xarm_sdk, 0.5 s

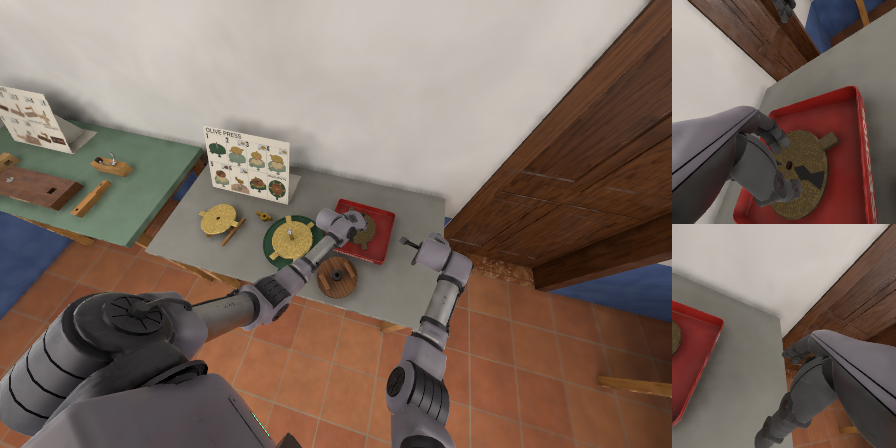R 646 11 186, 0 0 -100, 100 0 0, 96, tips 15 -12 123, 26 105 124, 5 106 125, -16 106 122, -40 102 103. L 585 272 91, 12 12 -99, -89 46 -6, 46, tips 15 -16 124, 23 -77 125, 5 -77 125, -11 -40 65, -27 -38 58. Base. Camera 209 43 948, 36 32 -88, 66 -75 0
right.set_servo_cartesian([645.9, 10.9, 185.6, -180.0, 0.0, 90.0])
right.set_gripper_position(850)
right.move_thumb(15.0, -12.0, 123.1)
right.move_index(25.9, 105.4, 124.4)
right.move_middle(5.0, 106.3, 125.3)
right.move_ring(-16.1, 106.2, 121.7)
right.move_little(-39.7, 102.0, 103.2)
left.set_servo_cartesian([584.8, 271.6, 90.7, -176.8, 9.3, -116.6])
left.set_gripper_position(408)
left.move_thumb(14.8, -15.9, 124.0)
left.move_index(23.2, -76.9, 125.3)
left.move_middle(5.0, -77.2, 125.2)
left.move_ring(-11.4, -40.4, 64.6)
left.move_little(-27.2, -38.3, 58.0)
base.move(0.0, 0.0, 0.0)

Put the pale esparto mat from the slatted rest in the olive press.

right.set_servo_cartesian([645.8, 11.0, 185.6, -180.0, 0.0, 90.0])
left.set_servo_cartesian([535.0, 384.4, 117.4, -176.9, 6.5, -106.5])
left.move_thumb(14.6, -16.0, 124.0)
left.move_index(23.4, -77.0, 125.2)
left.move_middle(5.0, -77.7, 125.2)
left.move_ring(-11.5, -40.2, 65.8)
left.move_little(-27.3, -37.7, 59.2)
